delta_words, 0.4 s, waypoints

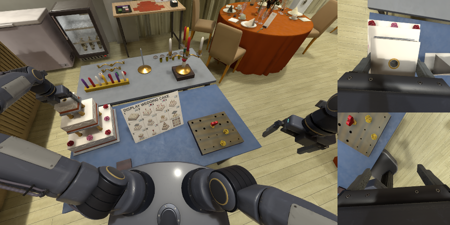R 433 449 168, 0 100 0, 83 0 -55, 110. L -548 521 416, -8 97 24, 94 0 33, 90. Base. Head -1 56. Camera 828, 0 83 56, 100 0 0

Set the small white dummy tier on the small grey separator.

R right 0 L down 1 tipaway 0 open 20 B500500500
